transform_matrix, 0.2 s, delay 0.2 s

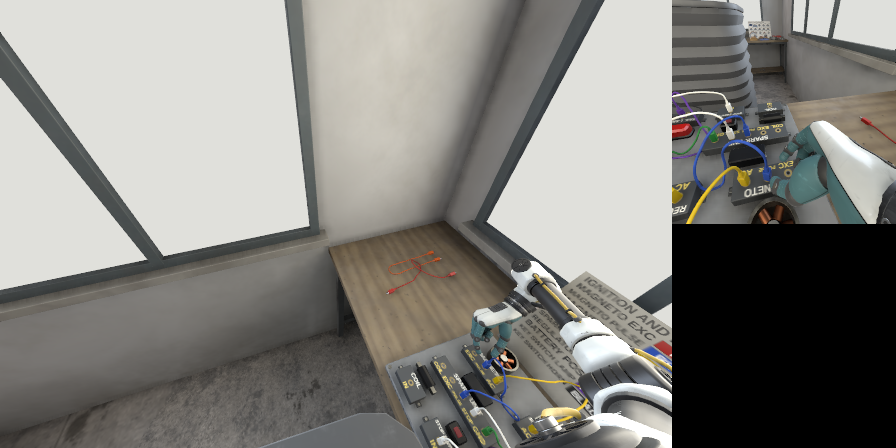R 227 -498 77, -52 29 -81, 45 89 4, 13, tips 15 27 124, 15 67 126, 7 43 74, -10 40 65, -21 39 59. Base. Camera 84 -42 738, 75 -19 -63, -25 -97 -1
matrix: -0.730 0.448 -0.515 0.227 0.341 0.893 0.293 -0.498 0.592 0.038 -0.805 0.077; gripper: 0.013; thumb: 0.015 0.027 0.124; index: 0.015 0.067 0.126; middle: 0.007 0.043 0.074; ring: -0.010 0.040 0.065; little: -0.021 0.039 0.059
base: 0.000 0.000 0.000

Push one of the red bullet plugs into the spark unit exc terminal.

matrix: -0.773 0.511 -0.375 0.287 0.456 0.859 0.231 -0.510 0.441 0.008 -0.898 0.125; gripper: 0.012; index: 0.015 0.067 0.125; ring: -0.010 0.040 0.066
